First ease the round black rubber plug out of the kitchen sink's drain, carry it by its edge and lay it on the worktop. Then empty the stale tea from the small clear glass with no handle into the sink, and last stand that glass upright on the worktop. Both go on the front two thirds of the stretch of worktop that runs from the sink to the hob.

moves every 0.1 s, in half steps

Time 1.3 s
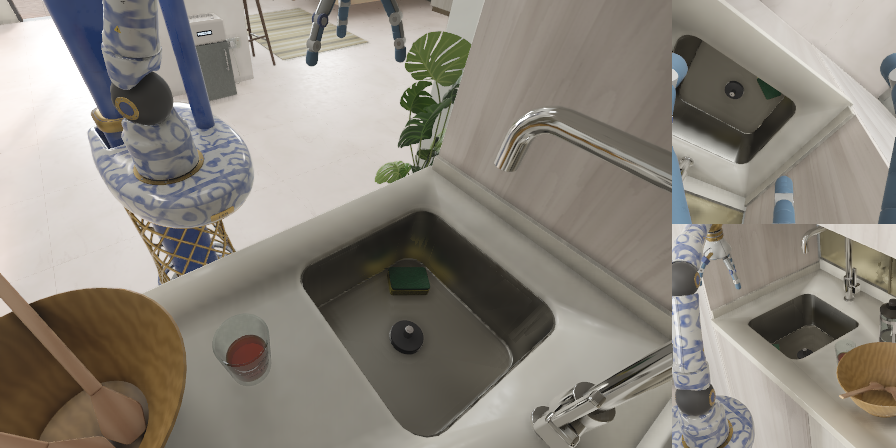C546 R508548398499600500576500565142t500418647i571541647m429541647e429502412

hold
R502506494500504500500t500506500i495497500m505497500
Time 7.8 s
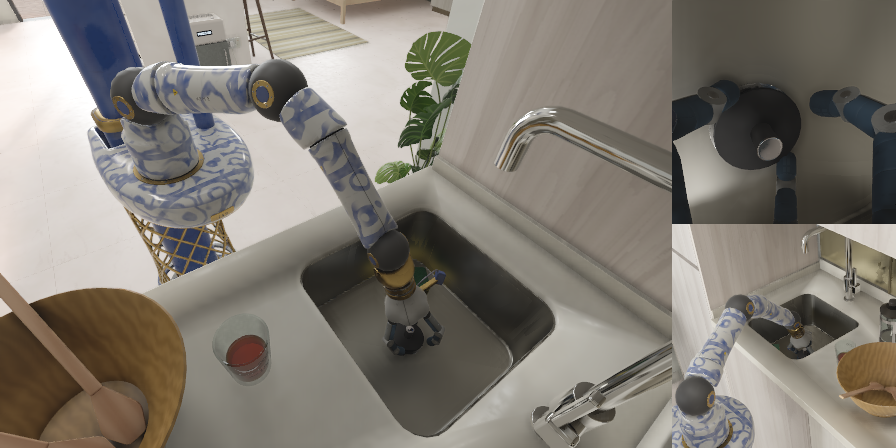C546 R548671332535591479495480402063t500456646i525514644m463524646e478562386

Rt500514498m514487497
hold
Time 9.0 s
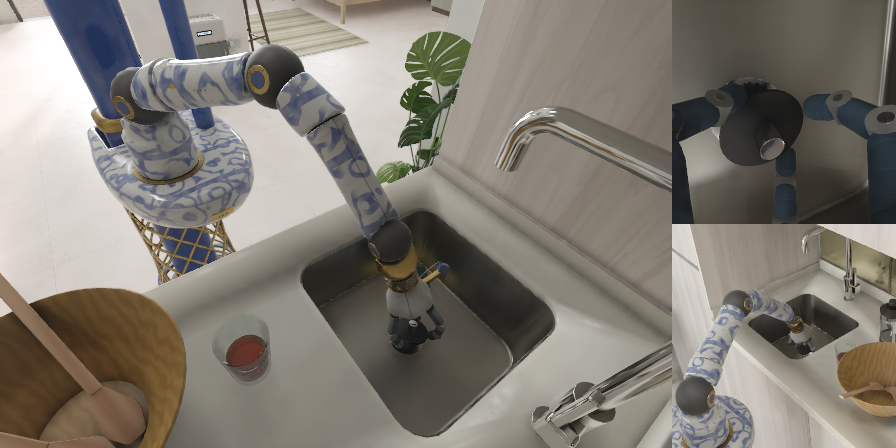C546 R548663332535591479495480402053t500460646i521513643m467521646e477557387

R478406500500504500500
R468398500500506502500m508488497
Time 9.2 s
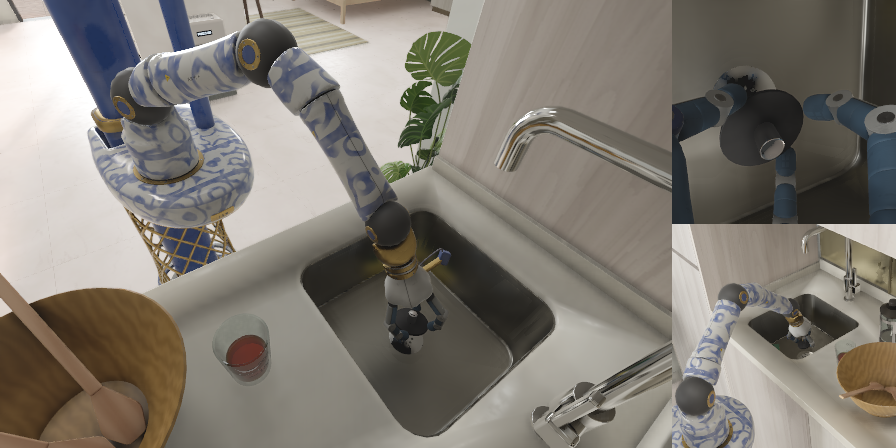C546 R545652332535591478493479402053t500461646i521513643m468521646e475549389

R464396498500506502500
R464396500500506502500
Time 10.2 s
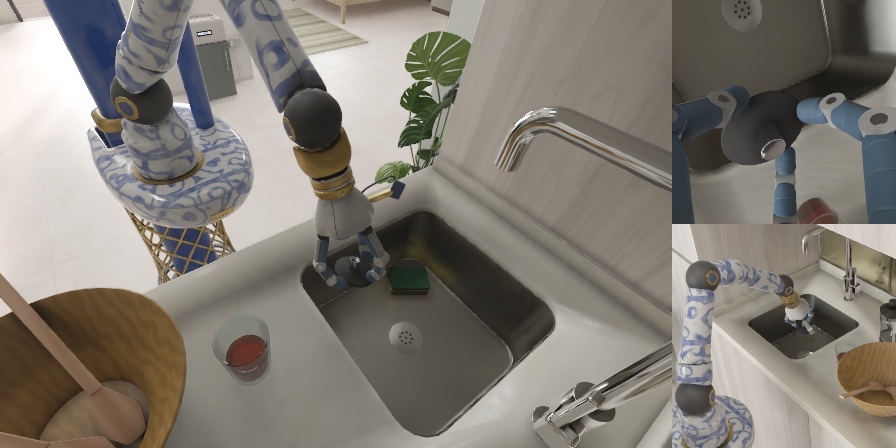C546 R511611331530591472474479406047t500463646i517510643m468520646e449513403

R390496493502518502500t500509498i502501501m509487497
R386500493500518502500t500508498i505502501m506488497
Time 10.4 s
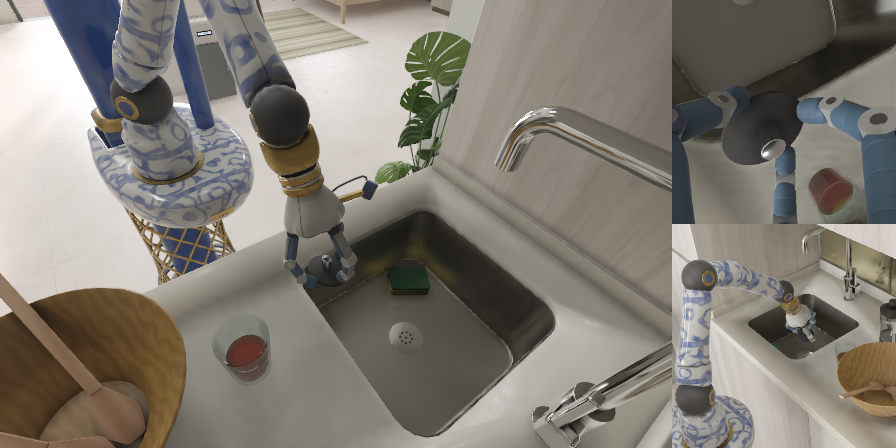C546 R499611330529591470468480407047t500463646i518510643m468520647e443509404

R388502493500518502500t500506499i506503502m505490498
R390502493500518502500i505503502m504492498
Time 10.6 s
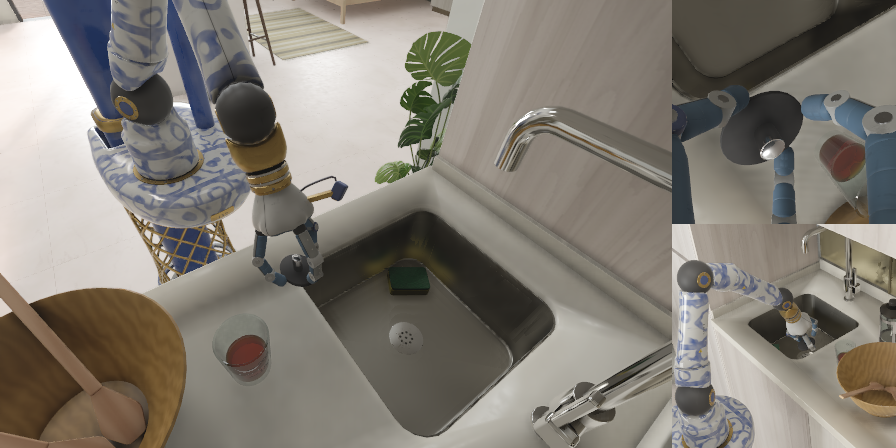C546 R487611330527591468462480410051t500462647i521512644m467519647e436505405

R390502491500518502500m506492498
R388500493502520502500t500508499i500500499m507491498
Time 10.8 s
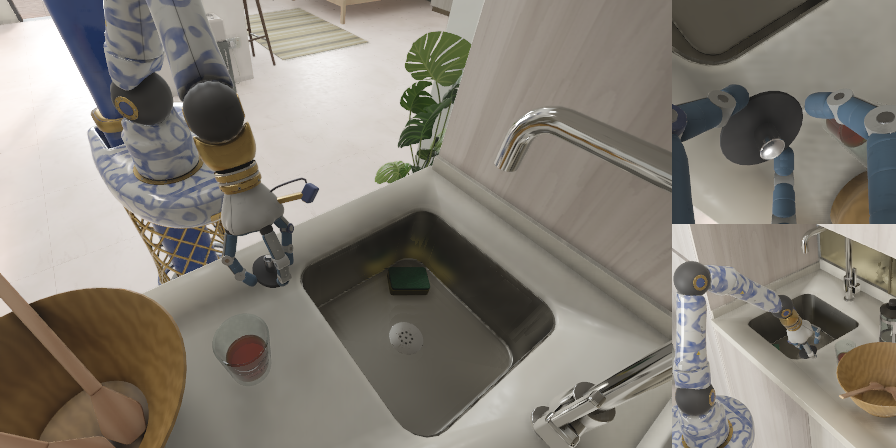C546 R475611330525591467456480412053t500462647i523513645m467519647e430503405

R388502493502520502500t500508498i498499499m508491497
R392506493500518502500
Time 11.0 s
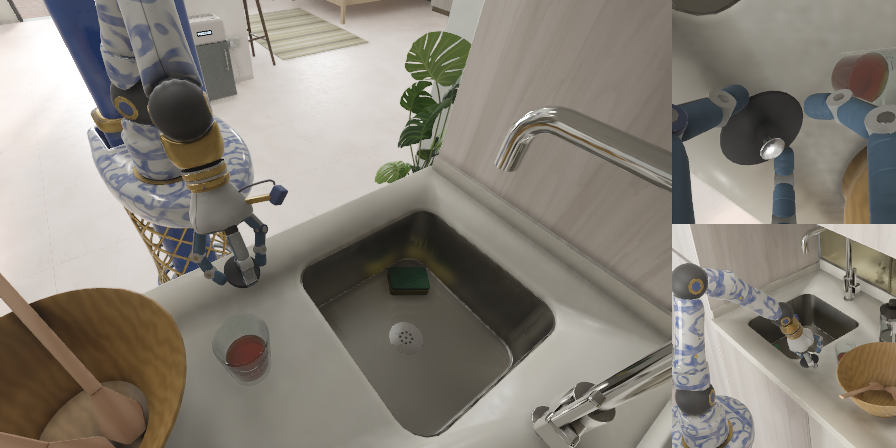C546 R463611329522591465450480416052t500462647i522513644m467519647e424501406

R398512493500516502500
R422532493500512502500
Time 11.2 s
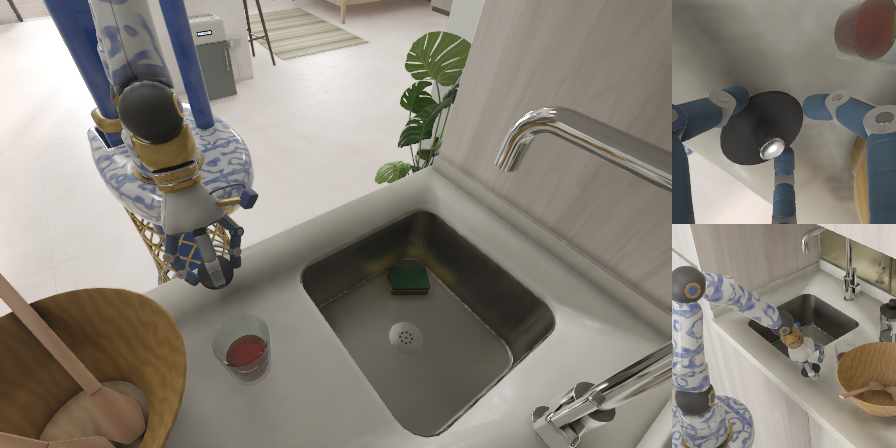C546 R453613329520591464446480418051t500462647i521512644m467519647e418500407

R452552496500508502500
R478558498
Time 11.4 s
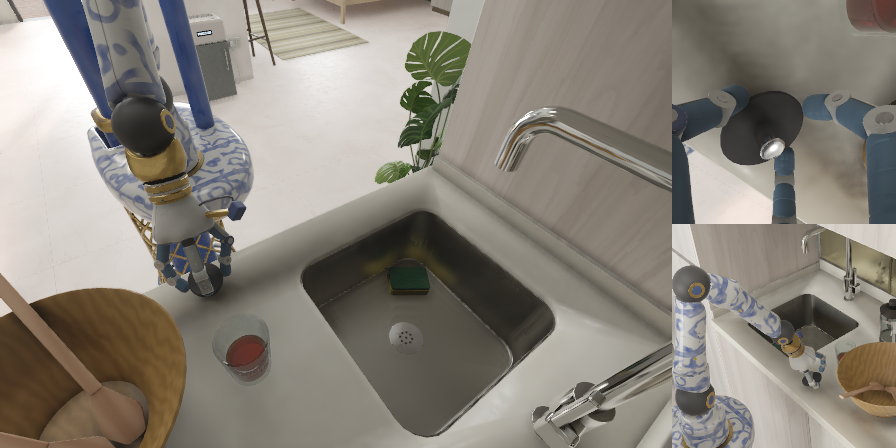C546 R449619329519591464444480420051t500462647i521512644m467519646e419500404

R492548498
R498534500
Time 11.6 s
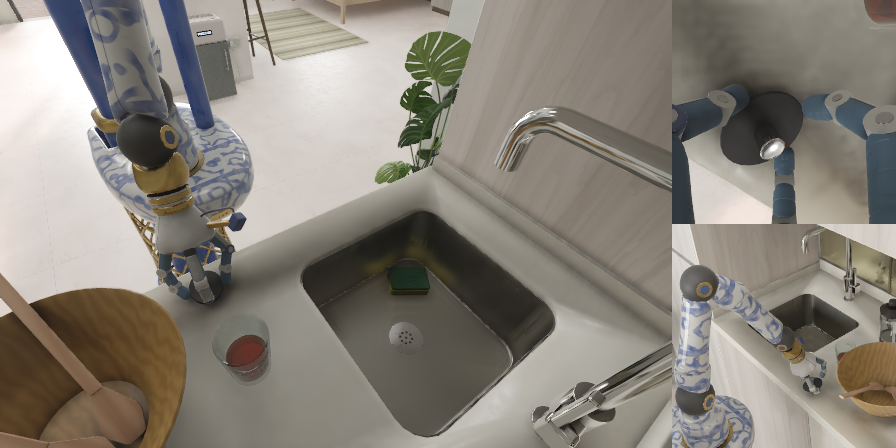C546 R448624329518591464444480420051t500462647i521512644m467519646e421501400

R498522500
R500510500m508490497
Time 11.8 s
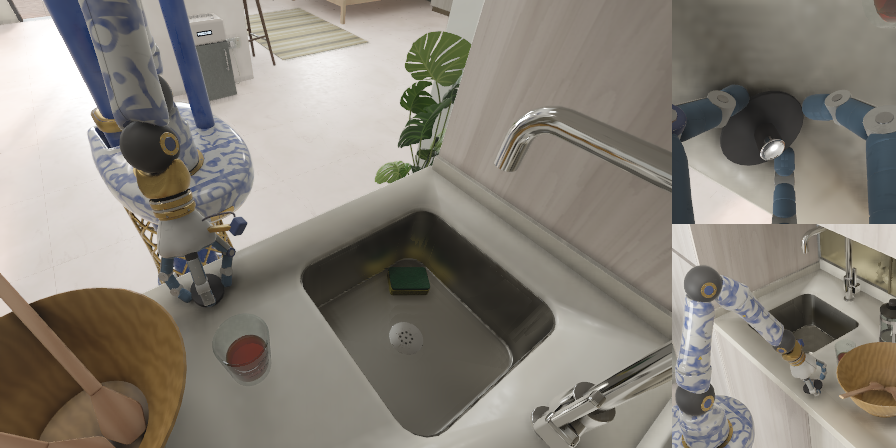C546 R448625329519591464444480420051t500463646i521512644m468520646e421502397

hold
R500504500t500509498i499499500m509488497
hold
Rt500507499m508492498
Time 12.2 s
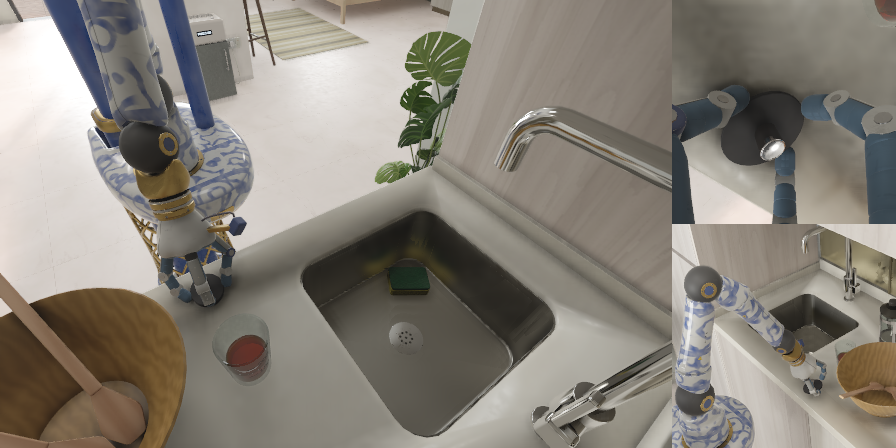C546 R448625329519591464444480420050t500463646i520511644m468520646e421502397

R500500500t500502500m502497500
R500498500t500499500i501501500m499500500
